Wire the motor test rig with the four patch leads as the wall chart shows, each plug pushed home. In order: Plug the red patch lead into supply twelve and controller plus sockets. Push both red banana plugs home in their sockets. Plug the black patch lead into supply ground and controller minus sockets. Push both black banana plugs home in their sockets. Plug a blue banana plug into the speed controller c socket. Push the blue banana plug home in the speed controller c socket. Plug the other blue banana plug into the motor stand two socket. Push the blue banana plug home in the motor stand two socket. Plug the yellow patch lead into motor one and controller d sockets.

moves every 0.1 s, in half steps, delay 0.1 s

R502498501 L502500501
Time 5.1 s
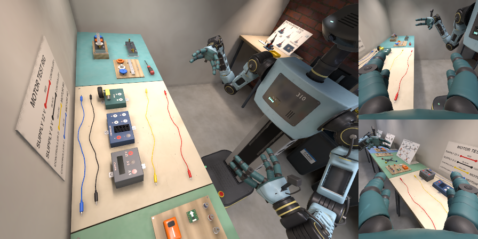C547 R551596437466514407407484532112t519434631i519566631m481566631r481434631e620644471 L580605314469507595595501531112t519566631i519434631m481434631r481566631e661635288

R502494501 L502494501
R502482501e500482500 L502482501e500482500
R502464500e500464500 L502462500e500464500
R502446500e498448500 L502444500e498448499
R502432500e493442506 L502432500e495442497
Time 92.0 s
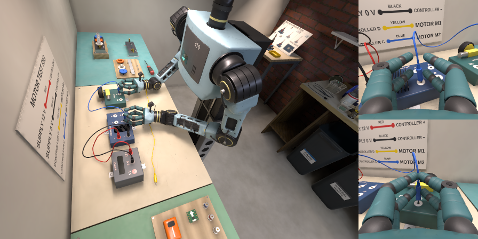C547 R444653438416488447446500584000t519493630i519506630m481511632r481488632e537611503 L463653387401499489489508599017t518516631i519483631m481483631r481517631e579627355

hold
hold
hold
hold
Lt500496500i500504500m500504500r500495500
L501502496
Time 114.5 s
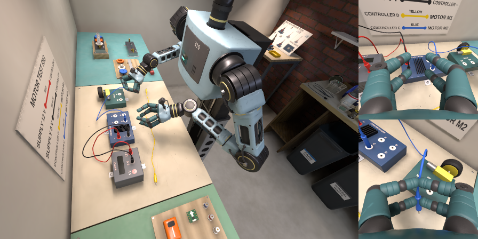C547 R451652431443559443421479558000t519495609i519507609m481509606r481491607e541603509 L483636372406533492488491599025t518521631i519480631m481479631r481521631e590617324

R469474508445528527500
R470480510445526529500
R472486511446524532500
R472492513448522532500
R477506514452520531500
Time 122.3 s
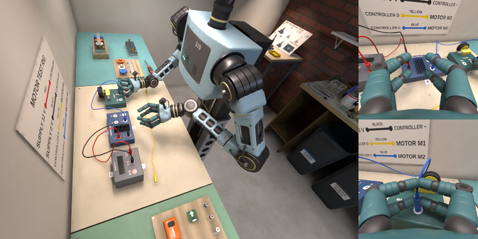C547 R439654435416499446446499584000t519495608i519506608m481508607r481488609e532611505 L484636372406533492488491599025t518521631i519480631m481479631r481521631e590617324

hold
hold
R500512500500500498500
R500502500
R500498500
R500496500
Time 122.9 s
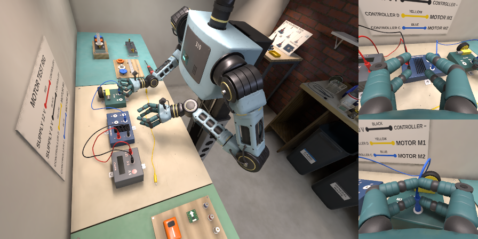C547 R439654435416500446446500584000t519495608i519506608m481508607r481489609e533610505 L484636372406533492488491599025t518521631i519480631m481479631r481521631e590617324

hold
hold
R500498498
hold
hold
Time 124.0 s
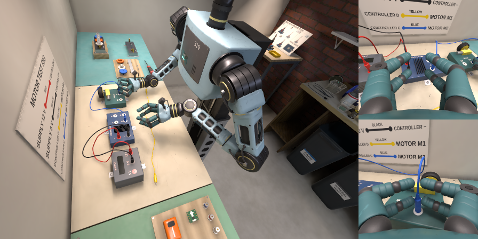C547 R439653435416500446446500584018t519482609i519516608m481517609r481483609e533610505 L483636372406533492488491599025t518521631i519480631m481479631r481521631e590617324

Rt500497500i500504501m500504500r500496500
Rr500499500
R500502500t500501500m500499500r500501500
hold
R509500504
R522498513
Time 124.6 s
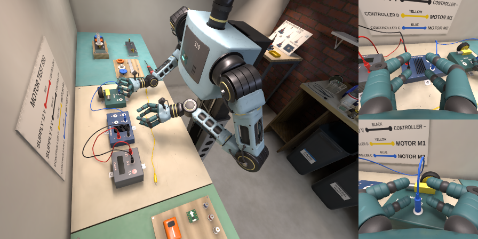C547 R439654435416500446446500584024t519480609i519520609m481521609r481480609e533610505 L483636372406533492488491599025t518521631i519480631m481479631r481521631e590617324

R527498518
R522498513
hold
R504500501
hold
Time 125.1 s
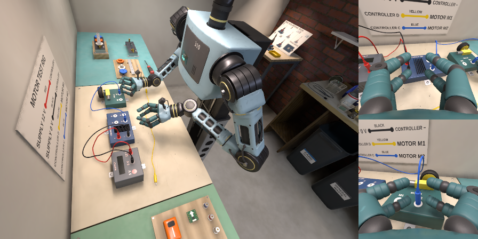C547 R443653437416500446446500584024t519480609i519520609m481520609r481480609e535608507 L483636372406533492488491599025t518521631i519480631m481479631r481521631e590617324

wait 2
B499500500
B490500500
B475499500
B462498500
B456498500
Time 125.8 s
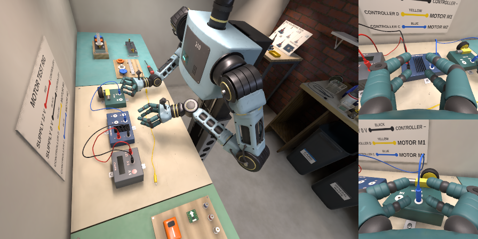C547 R445654438416501446446500584024t519480609i519520609m481520609r481480609e539608509 L486637373406533492488491599025t518521631i519480631m481479631r481521631e594617326

B460499499
B473500499
hold
hold
hold
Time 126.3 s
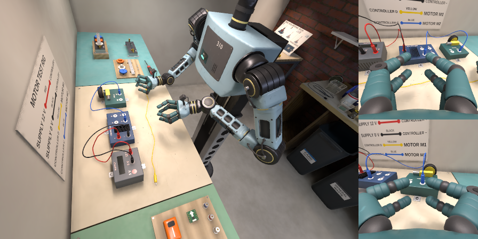C547 R464653446416499446446500584024t519480609i519520609m481520609r481480609e554608515 L504636381406532492488491599025t518521631i519480631m481479631r481521631e609617332

hold
hold
hold
hold
hold
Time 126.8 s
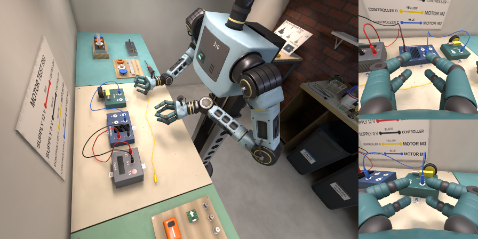C547 R462653445416500446446500584024t519480609i519520609m481520609r481480609e554608515 L502636381406533492488491599025t518521631i519480631m481479631r481521631e609617332

hold
Lt500504501i500496501m500496501r500504501
Lt500518504i500482504m500482504r500518504
Lt500533503i500466503m500466503r500534503
Lt500536499i500460499m500460499r500540499
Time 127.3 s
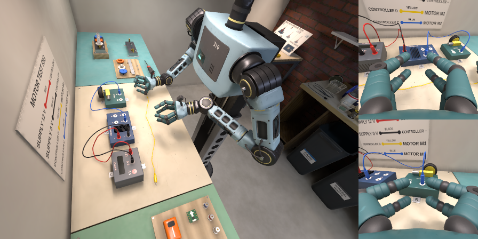C547 R462654445416500446446500584024t519480609i519520609m481520609r481480609e554608515 L502636380406533492488491599034t518526633i519476632m481475632r481525633e609617332

Lt500529496i500468497m500469497r500532497
Li500481496r500518496
hold
hold
R498486499515500494500t500496500i500504500m500503500r500496500 L478488502492520508500t500498499i500502499m500502499r500498499
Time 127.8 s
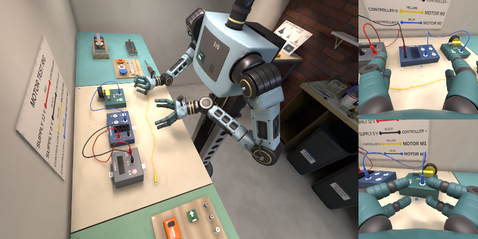C547 R462654445416500446446500584024t519480609i519520609m481520609r481480609e554608515 L502636380406533492488491599112t518565632i519435632m481436632r481565632e609617332

R497474497532498488500t500494502i500506502m500506502r500494502 L455480501486540518500t500489500i500512500m500511500r500489500
R495472495547494484500r500494502 L441482495477556524500t500488500
R496482493553490482500i500504501 L444492483474564527500t500488500i500512500m500510500r500489500
R500494494555486482500 L455502470469568524500t500489499i500511499m500509499r500490499
R505502495553484482500m500501500 L468508463466570521500t500489496i500511498m500509499r500490499
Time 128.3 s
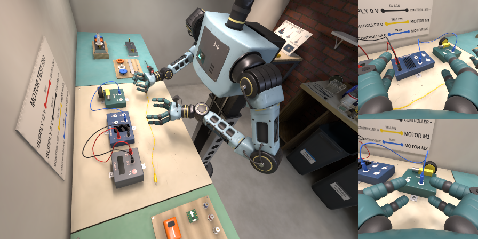C547 R461650444419521446443484580036t519474611i519526611m481526611r481474611e563605513 L493634380404520517519503598089t518552631i519447631m481446632r481553632e600612317

R510510498553480482500 L482512455463568516500t500495499i500508497m500510496r500490495
R515514500553478482500 L497514447457566511500t500496497i500506497m500504500r500495500
R519518503553478482500 L511518439452564504500t500498499i500503499m500504498r500496498
R524520506553476482500 L525520436446560499500t500493498i500508499m500506501r500493502
R529520507551474481500 L536520431442554492500t500499499i500500499m500503497r500498498
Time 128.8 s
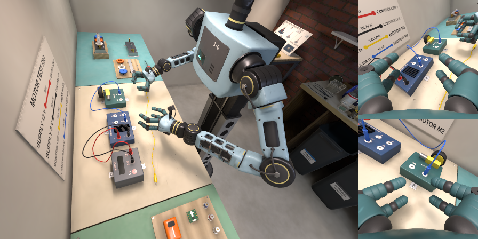C547 R463653444429548448430467564036t519474611i519526611m481526611r481474611e566607509 L490636373417520552555529578069t518543628i519458628m481456630r481543630e599602307

R531520509551472481500 L543518427439550489500
R532518510548472479500 L550518423438542483500i500497499r500502497
R532520512548472479500 L554518422434536478500m500499499
R533518516548470477500 L560520421433528472500
R532516519545470476500e428496535 L562522420430520468500
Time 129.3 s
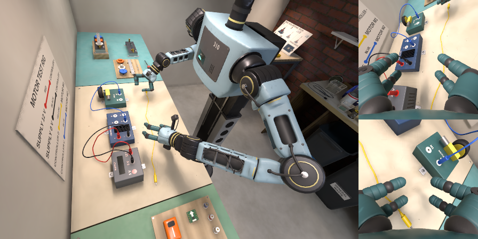C547 R469658445447574458416459536036t519474611i519526611m481526611r481474611e561607512 L499640358440551562579548537067t518541627i519458627m481459627r481541627e597584295

R530516521544470472500 L560524419431512464500
R529516524544470470500 L555526416432502460500
R525514525543470466500 L545532416437492454500
R522514528541470465500 L534538415441484449500
R518514529538472463500 L517548421450476443500
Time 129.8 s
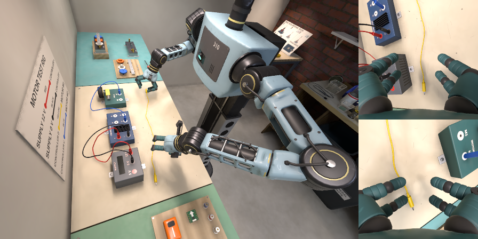C547 R476662450470592475405470505036t519474611i519526611m481527611r481474611e546607518 L511646340463587533593537509067t518542627i519458627m481459627r481542627e596570291

R514518529536472462500 L501556432458472441500
R509524527528478464500 L489560455472476447500
R504528522521482470500 L484558477486484460500
R502522514512490481500 L486540495494492477500
L494522501
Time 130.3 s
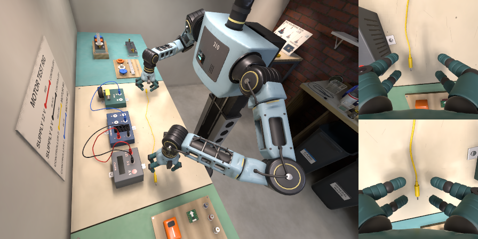C547 R479666455496600494401496483036t519474611i519526611m481527611r481474611e530609517 L512658326495600505598505518068t518542627i519458627m481459627r481542627e587594297

hold
L503502503500500498500
hold
hold
hold
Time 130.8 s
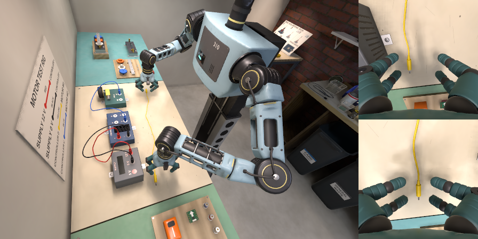C547 R479667456501600497402500481036t519474611i519526611m481527611r481474611e528609516 L512661326500600503598499520068t518542627i519458627m481459627r481542627e583598299

hold
R502498501
R503500503 L502498501
R503500503 L503498503
hold
L502498501
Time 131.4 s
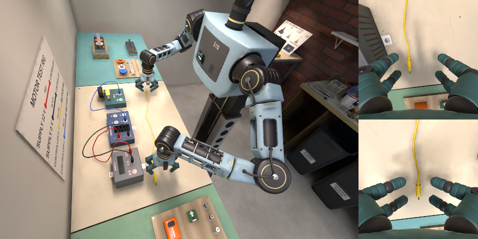C547 R479667457501600497402500481036t519474611i519526611m481527611r481474611e528609517 L511660326500600504598500520068t518542627i519458627m481459627r481542627e583598299

hold
hold
L502516501
L502532501
L502546501
L504548501
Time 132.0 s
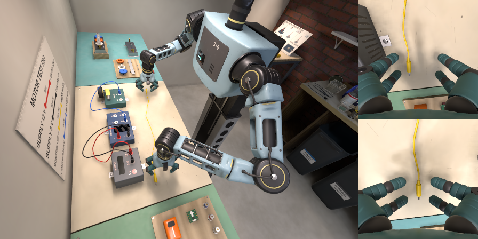C547 R479668457501600497402500481036t519474611i519526611m481527611r481474611e528609517 L512663326500600504598500520068t518542627i519458627m481459627r481542627e583598299

L504546501
L502540501
L500528502
L504518501
L511508503
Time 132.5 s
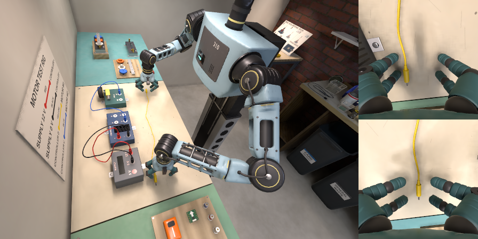C547 R479668457501600497402500481036t519474611i519526611m481527611r481474611e528609517 L512672326500600504598499520068t518542627i519458627m481459627r481542627e583602302

L522504505
L529502507
L533502506
L533502508m500502500
L533500506
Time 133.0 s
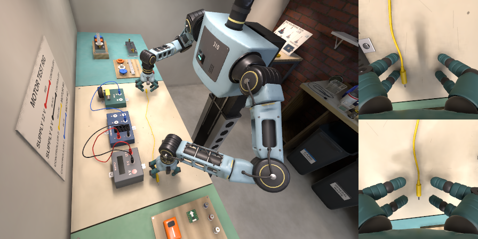C547 R479668457501600497402500481036t519474611i519526611m481527611r481474611e528609517 L516672327499600503598500520068t518542627i519458627m481456627r481541627e587599300

L524500506m500503500
L515500502m500503500
L500498500
L491498498m500503500
Lm500503500
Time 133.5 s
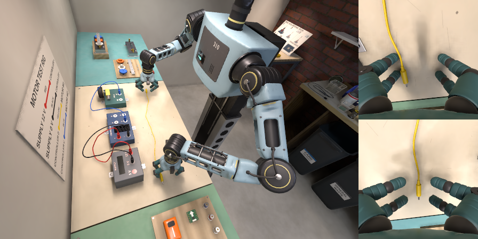C547 R479668457501600497402500481036t519474611i519526611m481527611r481474611e528609517 L519672328500600503598500520068t518542627i519458627m481458627r481542627e588598300

hold
L500498500m500499500
hold
hold
R502522500t500503498i500497498m500497498r500503498 L476504496500488500500t500497495i500505492m500504492r500495492
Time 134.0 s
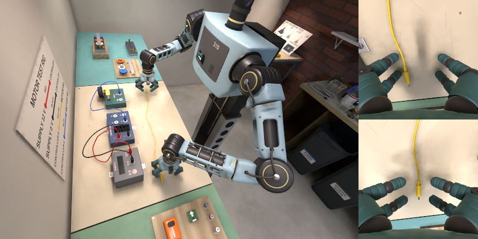C547 R479667457501600497402500481036t519474611i519526611m481527611r481474611e528609517 L518672328500600504598500520068t518542627i519458627m481459627r481542627e587598300

R501544498500498500500t500508498 L456510491500478500500t500486485i500515485m500514485r500486485
R501552498t500503499i500496499m500497499 L455518493500478500500t500486485i500514485m500513485r500486485
R501544498t500505499i500495499m500496499r500504499 L472524497t500489488i500511488m500511488r500489488
R502530500i500495500m500495500r500505500 L492522500t500492494i500508493m500508493r500492493
R504520499t500501500i500499500m500499500r500501500 L500518500t500492497i500508496m500508496r500492496
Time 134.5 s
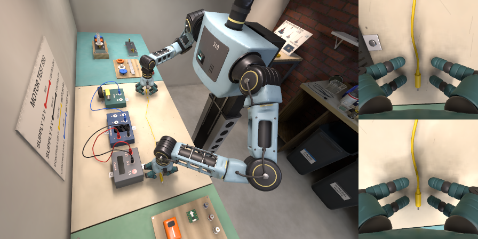C547 R479676456501600497402500480024t519481609i519521609m481522609r481478609e529611515 L511676326500600504595499530036t519526611i519474611m481474611r481526611e583604303

Rt500505497i500494496m500493496r500507496 Lt500499499i500503499m500503499r500497499
Rt500501500i500499500m500499500r500501500 Lt500491494i500513492m500513492r500487492
Rt500504498i500493497m500493497r500507497 Lt500486489i500521484m500521485r500479485
Rt500498502i500501502m500500502r500500502 Lt500482486i500524479m500524479r500476479
Rt500498501m500501502r500499502 Lt500487491i500516489m500516489r500484489
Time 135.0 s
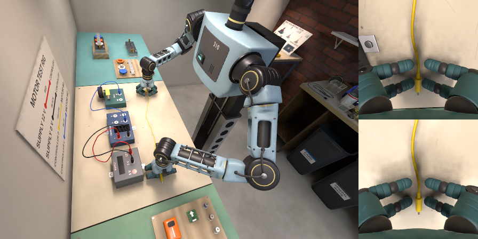C547 R479677456501600497402500480016t519484608i519516607m481517607r481483607e529611515 L511677326500600503595499530007t519514606i519491602m481490602r481510602e583604304

L502500501t500507503i500488508m500490508r500510508
Lm500487510r500513510
R500502500 Lt500509504i500485510m500485511r500515511
R500504500m500503502r500498502 Lm500493504r500507504
Rr500498502 Lr500503501
